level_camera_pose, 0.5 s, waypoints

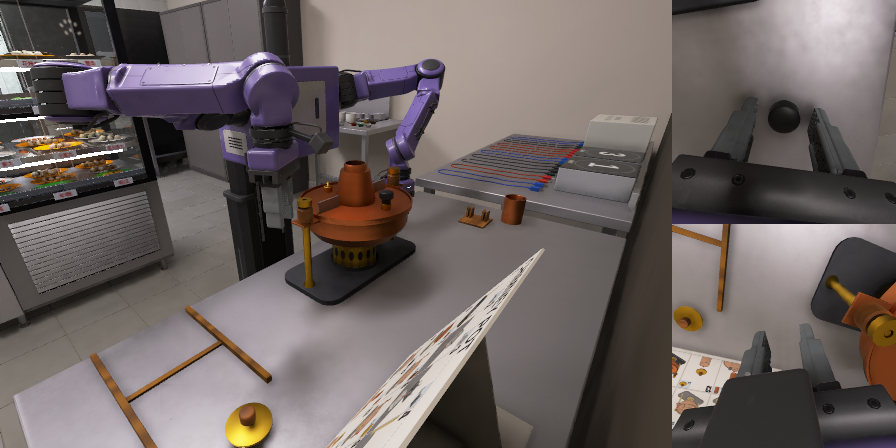R -101 234 552, 0 100 0, 25 0 97, 32. L 182 427 994, 0 100 0, -47 0 88, 52. Base. Camera 455, -1 41 91, 100 2 0
R475559388500600500525500597032 L545607499500600500453500588052 B500500500

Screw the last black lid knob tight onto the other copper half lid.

L545607499500600500453500588012
